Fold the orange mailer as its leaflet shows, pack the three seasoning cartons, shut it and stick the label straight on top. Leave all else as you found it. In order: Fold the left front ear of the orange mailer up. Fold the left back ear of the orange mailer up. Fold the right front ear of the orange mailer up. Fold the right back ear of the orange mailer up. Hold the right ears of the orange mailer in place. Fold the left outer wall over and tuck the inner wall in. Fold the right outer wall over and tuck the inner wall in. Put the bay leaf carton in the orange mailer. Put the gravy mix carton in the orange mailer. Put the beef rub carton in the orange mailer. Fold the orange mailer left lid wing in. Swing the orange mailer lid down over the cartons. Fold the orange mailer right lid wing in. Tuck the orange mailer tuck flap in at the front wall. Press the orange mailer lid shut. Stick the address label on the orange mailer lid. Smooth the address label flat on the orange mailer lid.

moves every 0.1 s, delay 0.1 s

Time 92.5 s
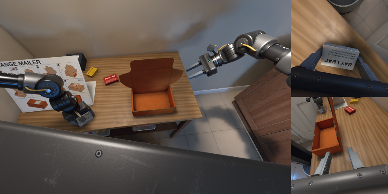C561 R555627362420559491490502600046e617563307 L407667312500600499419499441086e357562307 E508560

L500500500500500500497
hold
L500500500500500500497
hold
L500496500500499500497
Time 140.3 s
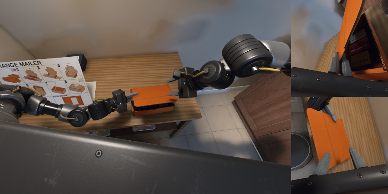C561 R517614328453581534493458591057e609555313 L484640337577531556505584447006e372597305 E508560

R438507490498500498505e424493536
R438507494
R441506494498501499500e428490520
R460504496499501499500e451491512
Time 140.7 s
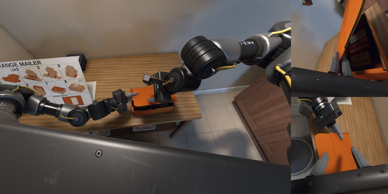C561 R493616325455583532493461592062e581552325 L485640337577531556506584447006e372597306 E508560

Re478491504
hold
hold
hold
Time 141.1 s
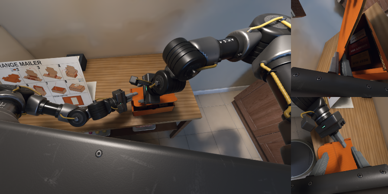C561 R489616324456584532493461592062e575550326 L484640338577531556506584447006e372597306 E508560

hold
hold
R499500500
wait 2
R500506497
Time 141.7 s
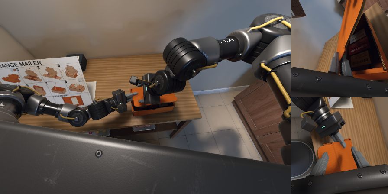C561 R489616324455583532493461592062e575550326 L484640337577531556506584447006e372597306 E508560

R500511493
R500514491 L500501499498500500500
R501513493 L500501499497500500500
R501515494 L500501500496500500500
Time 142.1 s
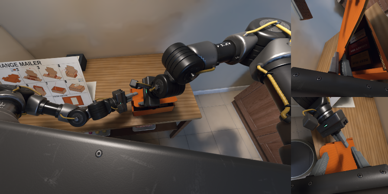C561 R489619322455583532493461592062e575553326 L484640337577531556505584446006e372597306 E508560

R501518495 L500500500496499499500
R500523498 L500499500496499499500
R500526501
R500527503
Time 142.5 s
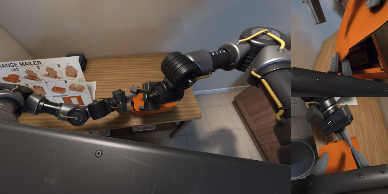C561 R489625320455583532493461592062e575559325 L484641337576534555505582443007e372596306 E508560

R500526505
R500522511
R499517517
R499512521 L501499499500501498500
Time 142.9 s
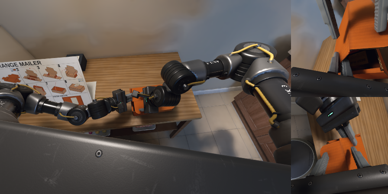C561 R489634322455584532493461592062e577568323 L484641337576534555505581442007e372596306 E508560

R499508521 L501501498502501499500
R500508514 L500504496506500499500
R500510507 L500507495509500500500
R500511501500500500500 L500510493511501501500
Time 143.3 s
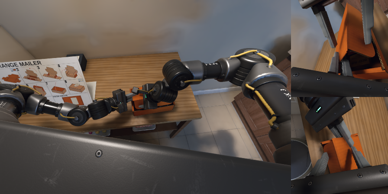C561 R489639328455584531493462592063e580573321 L484641337576530557506585447006e373599304 E508560

R500510500499500500503 L500510494512501501500
R501509500497500500500 L500511494512501501500
R501509501495501500500 L500511494511501502500
R501505502496501500500 L500508495507501502500
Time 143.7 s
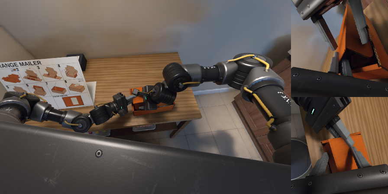C561 R489642328455585529492464593064e580576321 L485643336576522561506591460006e375604301 E508560

R500502502
L500504497500500500500
hold
hold
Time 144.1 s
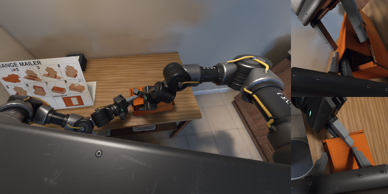C561 R489644327456586526493468594066e581576320 L485644336576519562505594466006e376607299 E508560

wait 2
L500505497499501501513
L497505495
L487503486
L474498477e479490485
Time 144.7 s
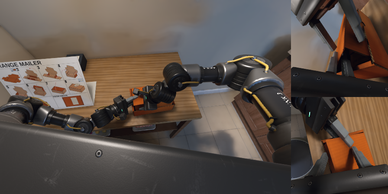C561 R489644328456586526493468594066e580576320 L484645335576519562504594466018e376607299 E508560

L466493472e472485481
R500499499500500500514 L465493471e472483479
R502501491495500499500 L476495480
R505503482491500499521
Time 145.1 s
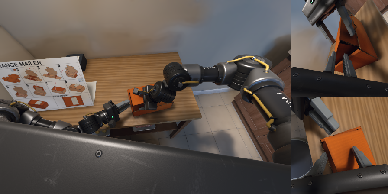C561 R489644327456586525493469595080e581576320 L472643324576520562504594466019e365601291 E508560

R505507481488500499500
R503509486487500499504e500501500
R501512490488500499500e499503500
R500514493490500499500e499505499
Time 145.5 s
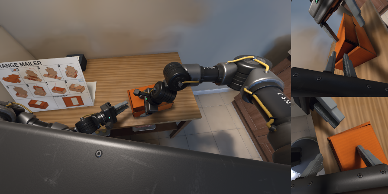C561 R490647321457590511493484598095e580577320 L471643324576520562504594466019e365601291 E508560

R500514495
R500513497
R500510498499500500500
R501507499
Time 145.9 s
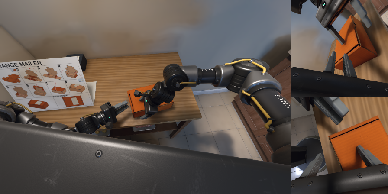C561 R490651320457590507493489599094e581579319 L471643324576520562504594466019e365601291 E508560

hold
hold
R500484514506497503495 L500500500
R499466528512495507488
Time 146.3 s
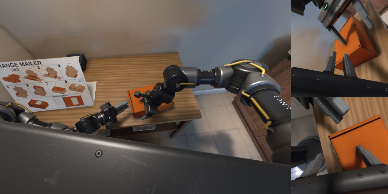C561 R490652320457590507492489599094e581580319 L471643324576519562504594466019e365601291 E508560

R496454542518493511500
R491455545521492513483
R479463547523491514500
R467471545524491514491e502511496
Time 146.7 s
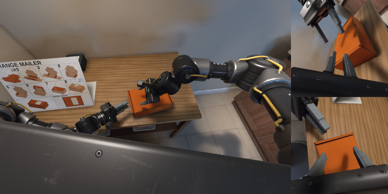C561 R487635337442577524486461591072e589576318 L471643324576520562504594466019e365601291 E508560

R455481542523491514500e489519497
R449488538522492514491e480525497
R446492535522492514500e472528496
R446493534522492513491
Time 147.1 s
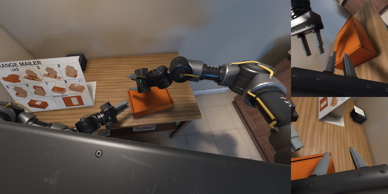C561 R469629352426557536485434574054e583583317 L471643324576520562504594466019e365601291 E508560

R447492533522492513500
R447493533521492513491
R447493533521492513500
R450493531519493512500
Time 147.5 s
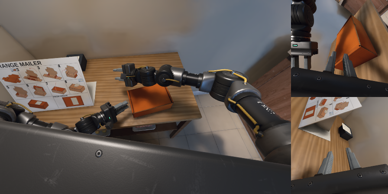C561 R451626364416536540490417554036e571590317 L471643324576520562504594466019e365601291 E508560

R466495520513495509500
R484498508
hold
hold
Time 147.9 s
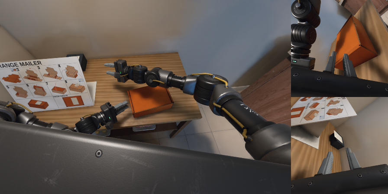C561 R441625371411522539495409541036e557593315 L472643324576519562504594466019e365601291 E508560

hold
hold
hold
R499500499
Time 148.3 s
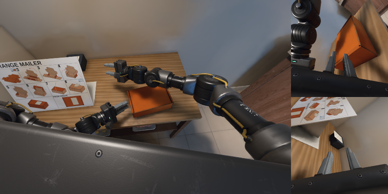C561 R440625371411522539496409541036e557594315 L471643324576519562504594466019e365601291 E508560

R500500499
hold
hold
hold
R501500500
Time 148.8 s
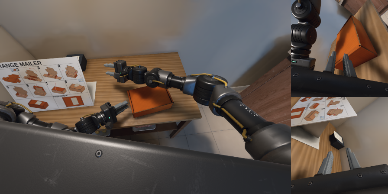C561 R440625371411522539496409541036e556594315 L471643324576519562504594466019e365601291 E508560

B500500501
R502500500 L499500499 B500500503
L498500499 B500500504
R502500501501501500500 L497500499500499500500 B500500505
R503500501 B500500505
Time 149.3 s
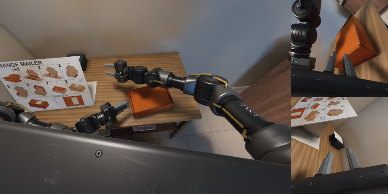C561 R440625371411522539496409541036e557594315 L471643324576520562504594466019e364601291 E508560

R505500502500501500500 L499500500 B500500507
R506500502500501500500 L499500500 B500500508
R507499502500502500500 L498500499 B500500508
R508500502 B500500509
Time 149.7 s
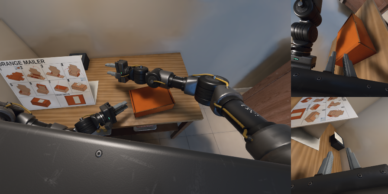C561 R442625371411521541496409540036e558594315 L470643324576519562504594466019e364601290 E508560

R509500503500502500500 L499500499500499500500 B500500510
R510500503 L499500500 B500500511
R511500504500502500500e509497502 L498500500 B500500512
R512500504500502500500 B500500513
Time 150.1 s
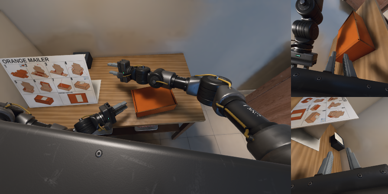C561 R446625372412521543497409540036e561594315 L470643324575519563504594466019e364601289 E508560

R513499504500503500500 L498500499 B500500514
R514500504500503500500 L498499499500499500500 B500500514
R516500504500503500500 B500500515
R516500504500503500500 L499500500 B500500516
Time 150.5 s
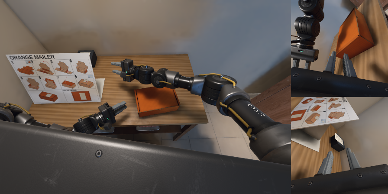C561 R450625374414522546498409540036e565594315 L469643323575519563505594466019e364601289 E508560

R517499504500503500500 L499500500 B500500517
R518500505500503500500 L498500499 B500500518
R518500505500503500500 B500500519
R519500504500504500500 L499500499500499500500 B500500519
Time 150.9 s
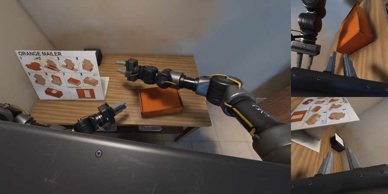C561 R457625376416522549500409541036e571594314 L468643323575520564505594466019e363601288 E508560

R521500504500504500500 L499500500 B500500520
R523500505500504500500 B500500520
R523499505500504500500 B500500521
R524500504500505500500 L499500500 B500500521
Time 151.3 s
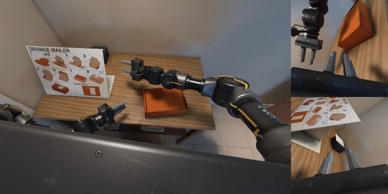C561 R464625377418522553502409541036e576595313 L468643323574520564505594466019e363601288 E508560

R524500503500505500500 B500500522
R525500503500505500500e519499496 L499500499 B500500523
R525499504500504500500 L499500499 B500500524
R525500503500504500500 L499500499500499500500 B500500524
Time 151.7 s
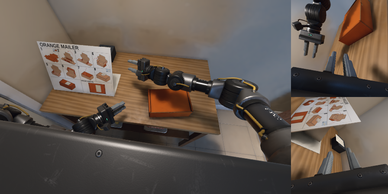C561 R474625379422522559505409540036e584595312 L468643323574520564505594466019e362601287 E508560

R527500503500505500500 B500500524
R528500502500505500500 L500499500 B500500524
R529500502500505501500 B500500525
R529500501500506500500 L499500500 B500500525
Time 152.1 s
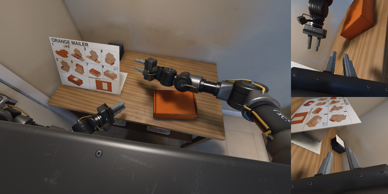C561 R483625380425522563507409540036e591595309 L467643323573520565505594466019e363601288 E508560

R529500500500506500500 L499500499 B500500526
R529500500500505500500e520498491 B500500525
R530500500500505500500e520498491 B500500526
R530500500500505500500e520498490 L500500500 B500500526
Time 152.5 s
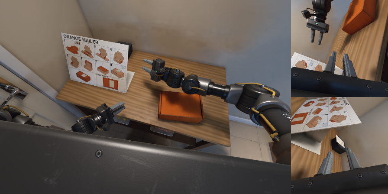C561 R495625380430522568510409540036e599596305 L467643323573520565505594466019e363601288 E508560

R530500499500506500500e520500488 B500500527
R530500498500506500500e520500487 L499500500 B500500527
R530500497500506500500e520500487 B500500526
R531500496500506500500e520499486 B500500526
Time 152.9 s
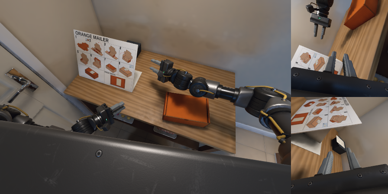C561 R506625380435522573513409539036e606595301 L467643323573519565505594466019e362601288 E508560

R532500496500506500500e520499486 B500500526
R531500496501505500500e519499486 B500500527
R531500496501505500500e519499485 B500500527
R530500495500506500500e518499485 B500500526
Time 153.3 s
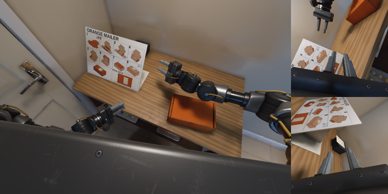C561 R518625378441522578516409538036e614595296 L467643323573520565505594466019e362601288 E508560

R530500494500506500500e517499484 B500500525
R530500493500506500500e517499484 L501500500 B500500526
R531499493500506500500e517498483 B500500526
R529500493500506500500e516498484 B500500526
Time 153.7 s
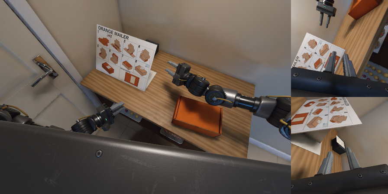C561 R529625376447522582518409536036e621594289 L467643323573520565505594466019e362601288 E508560

R529500492500505501500 B500500525
R528501491500505500500 B500500525
R529500491500505500500 L501500500 B500500524
R528500491500506500500 B500500524
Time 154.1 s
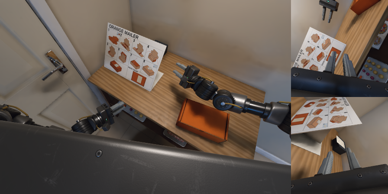C561 R540625373453522585521409535036e627593283 L467643323573519565505594466019e363601288 E508560

R528500490500506500500 B500500524
R526500490500506500500 B500500523
R525499490501505500500 L501500500 B500500522
R525500490500505500500e512495485 B500500522
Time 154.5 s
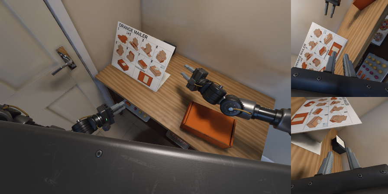C561 R551625369459522589524409533036e632593276 L467643323573519565505594466019e363601288 E508560

R525500489500505500500e512494485 B500500521
R524500489500505500500e511494485 L501499500500501500500 B500500521
R523500489500505500500 B500500520
R522500489500504500500 L501500500 B500500520
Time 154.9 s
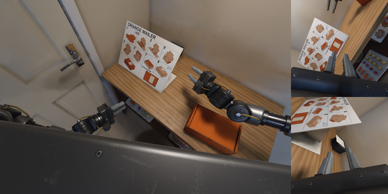C561 R560625365465522591526409532036e636591270 L467643323574519565505594466019e363601288 E508560

R521500490500504500500 B500500519
R521500490501504500500 L502500501 B500500518
R520500489500504500500 B500500517
R520500489500504500500 L502500501 B500500517
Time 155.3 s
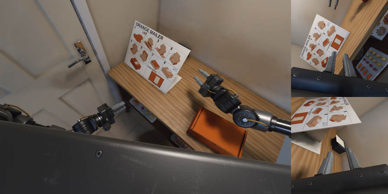C561 R568625361470522593527409530036e640590264 L468643323574519564505594466019e363601288 E508560

R518499490500504500500 B500500516
R516500490500504500500 L501500500500501500500 B500500515
R516500490500504500500 L501500500 B500500514
R516500490500504500500 B500500513
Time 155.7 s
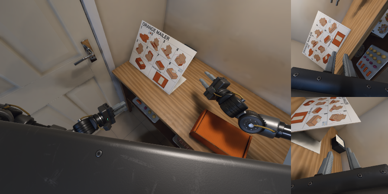C561 R575625357475522594529409529036e642588259 L468643323574519564505594466019e363601289 E508560

R514500490500503500500 L502500500 B500500512
R513500491500503500500 B500500512
R512500492500503500500 L502500501 B500500511
R512500493 L501500501500501500500 B500500510
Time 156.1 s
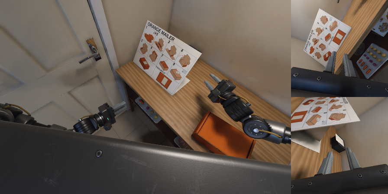C561 R581625354479522595530409528036e644587255 L469643323575519564505594466019e364601289 E508560

R511500493501502500500 L502500501 B500500509
R510500493501502500500 B500500508
R508500493500502500500 L502500500 B500500507
R508500494500502500500 L502500500 B500500506
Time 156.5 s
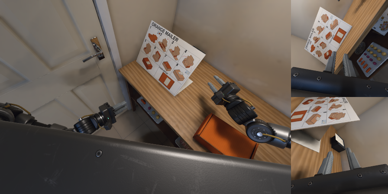C561 R586625351483521596531409526036e646586251 L470643324575519563504594466019e364601289 E508560

R507500495500502500500 L502500500500501500500 B500500505
R506500496 L502500500 B500500504
R505499496500501500500
R504500497500501500500e502496500 L502500500 B500500502
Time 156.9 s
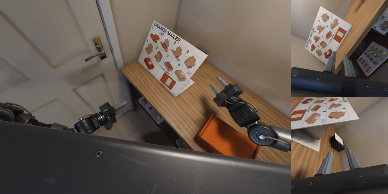C561 R588625349485522596532409525036e646585249 L470643324576519562504594466019e364601290 E508560

R504500497
R503500498500501500500 L502500501
R503500498 L502499501500501500500
hold
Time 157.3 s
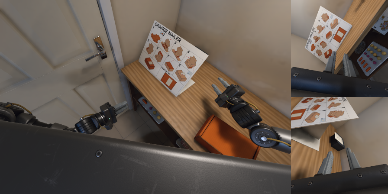C561 R589625348486522597532409525036e647584249 L471643324576519562504594466019e364601290 E508560

hold
hold
R498506518
R496512537
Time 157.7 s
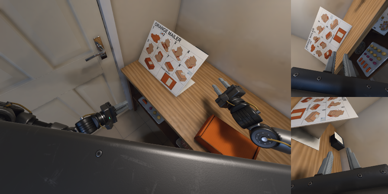C561 R590625347486522597532409525036e647584249 L471643324576520562504594466019e364601290 E508560

R494516550
R494517552
R494517551
R494516550e479511537
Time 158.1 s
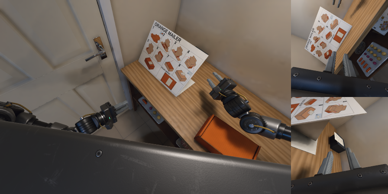C561 R588630363486521597532409525036e642589259 L471643324576520562504594466019e364601290 E508560

R495517549
R494517550
R495517550
R494516550
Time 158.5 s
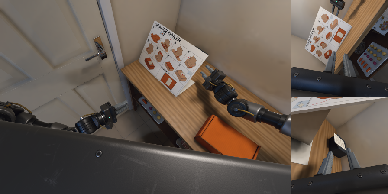C561 R586638385486521597532409525036e630595276 L471643324576520562504594466019e364601290 E508560

R494516550
R495515547e465508535
R497511531
hold
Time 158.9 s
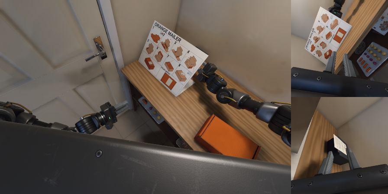C561 R584643403486521597532409525036e618599288 L471643324576520562504594466019e364601290 E508560

R500501501
hold
hold
R499506509
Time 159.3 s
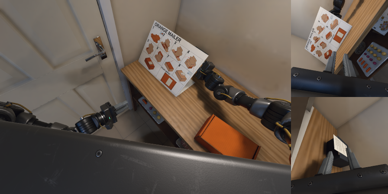C561 R584644405486521597532409525036e618599289 L471643324576519562504594466019e364601291 E508560

R499512518
R498515524500499500500
R498513524500499500496
R497509523
